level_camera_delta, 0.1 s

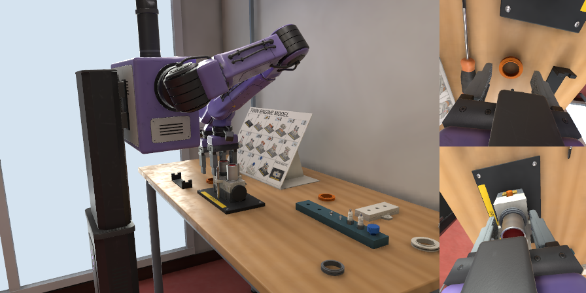R 2 320 1206, 0 100 0, 91 0 42, 60. L -40 357 1373, 0 100 0, -91 0 -42, 72. Base. Camera 416, -1 19 98, 100 4 0

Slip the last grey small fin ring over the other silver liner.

R504462492 L500500500 B500500500
